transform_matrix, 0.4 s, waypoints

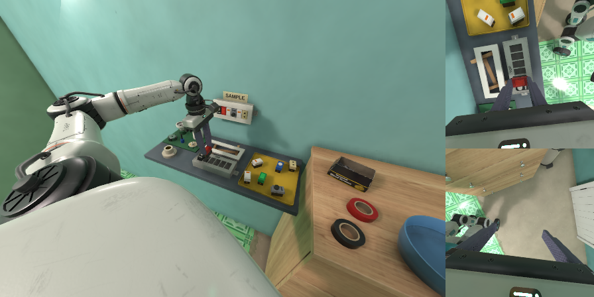R 307 -523 1064, 0 0 -100, 0 -100 0, 128. L 365 512 955, 11 -7 -99, -89 -45 -7, 39. Base. Head 53 38. Camera 121 69 1343, 47 63 -62, 80 -60 0
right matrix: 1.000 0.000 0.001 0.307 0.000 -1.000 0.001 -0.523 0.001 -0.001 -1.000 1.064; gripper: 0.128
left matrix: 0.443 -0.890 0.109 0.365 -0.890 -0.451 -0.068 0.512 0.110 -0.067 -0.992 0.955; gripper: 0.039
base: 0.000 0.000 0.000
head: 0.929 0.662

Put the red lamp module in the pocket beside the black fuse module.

right matrix: 1.000 0.000 0.000 0.307 0.000 -1.000 0.000 -0.523 0.000 0.000 -1.000 1.064
left matrix: 0.464 -0.879 0.106 0.363 -0.879 -0.472 -0.065 0.517 0.108 -0.063 -0.992 0.938; gripper: 0.030
head: 0.927 0.663
